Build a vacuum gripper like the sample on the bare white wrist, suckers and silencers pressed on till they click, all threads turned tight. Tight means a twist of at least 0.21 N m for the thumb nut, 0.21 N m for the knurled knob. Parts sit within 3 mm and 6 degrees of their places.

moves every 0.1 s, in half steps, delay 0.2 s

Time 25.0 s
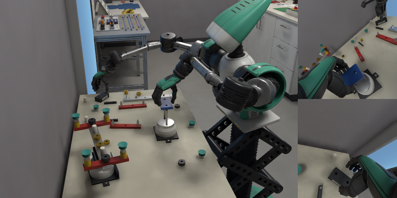C526 R430685651499600500409499543059t515510624i521584626m504584625r488584622l473587609e527628684 L517660558501600500600499505046t514484624i521422625m504423626r488424621l472426609e568613477

L500506500
hold
Lt502470492m501510497r500503500
hold
hold
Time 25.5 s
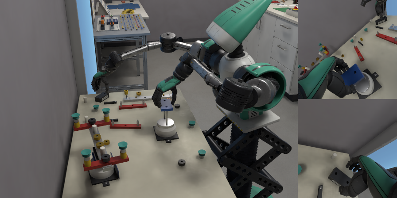C526 R430685651499600500409499543059t515510624i521584626m504584625r488584622l473587609e527628684 L517661558501600500600499505046t514484624i521423625m504423626r488425621l472426609e568614477

hold
L500516500
L500534500
L500556500
L500568500e492524499
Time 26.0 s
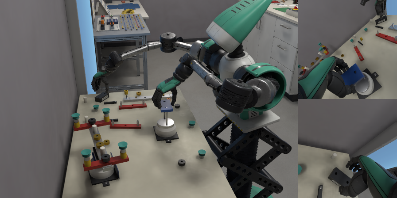C526 R430685651499600500409499543059t515510624i521584626m504584625r488584622l473587609e527628684 L517663558501600500600499505046t515484624i521422625m504423626r488424621l472426609e568614477

L500570500500502502500e492524501
L500560500e492524503
L498544500e494518502
L498524500e496510504
L500510500
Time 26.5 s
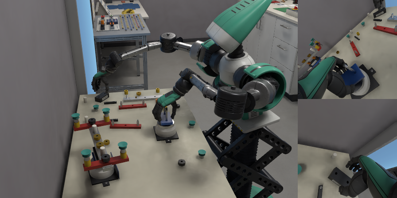C526 R430685651500600500409499543059t515510624i521584626m504584625r488584622l473587609e527629684 L517680558501600500600499504046t515484624i521422625m504423626r488425621l472426609e566621476

hold
hold
hold
R500518500498502500500t500503500i500498500m500497500r500497500l500496500 Lt500477495i500512498m500507498r500502500
R502536500t500505500i500496500m500495500r500495500l500494500e494502496 Lt500492499i500504499m500503499r500501500
R502544500i500496500m500495500r500495500l500494500e494506496 L498500500t500501500i500499500m500499500r500499500l500499500
